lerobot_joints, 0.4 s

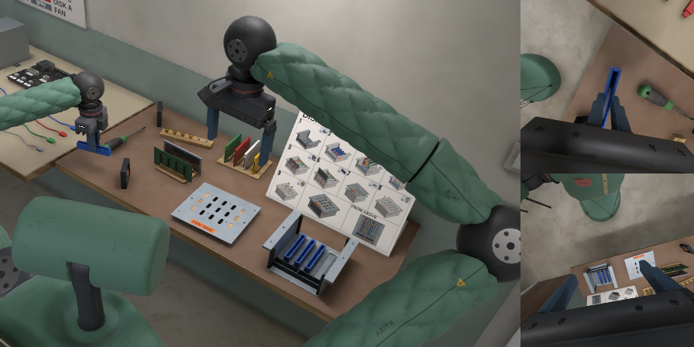R joints 132 30 -75 112 -41 105 -86, 425 2 484, 0 0 -100, 0 100 0, 110. L joints 113 89 -103 112 94 -99 -46, 592 623 86, 0 0 -100, 94 34 0, 14. Torso joints 503. Base. Camera -243 -411 1034, 70 37 -61, 55 -82 13
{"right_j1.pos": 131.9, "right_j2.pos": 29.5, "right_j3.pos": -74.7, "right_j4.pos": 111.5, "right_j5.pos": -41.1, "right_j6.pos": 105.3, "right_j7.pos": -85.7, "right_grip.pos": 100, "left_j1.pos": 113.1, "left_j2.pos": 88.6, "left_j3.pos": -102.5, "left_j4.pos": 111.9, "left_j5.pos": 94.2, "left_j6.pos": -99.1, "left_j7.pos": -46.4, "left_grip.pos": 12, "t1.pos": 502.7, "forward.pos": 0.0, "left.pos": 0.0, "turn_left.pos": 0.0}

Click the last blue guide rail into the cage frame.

{"right_j1.pos": 131.8, "right_j2.pos": 29.5, "right_j3.pos": -74.8, "right_j4.pos": 111.7, "right_j5.pos": -41.2, "right_j6.pos": 105.1, "right_j7.pos": -85.7, "right_grip.pos": 100, "left_j1.pos": 117.4, "left_j2.pos": 81.6, "left_j3.pos": -104.3, "left_j4.pos": 116.1, "left_j5.pos": 99.0, "left_j6.pos": -99.5, "left_j7.pos": -25.7, "left_grip.pos": 0, "t1.pos": 504.6, "forward.pos": 0.0, "left.pos": 0.0, "turn_left.pos": 0.0}
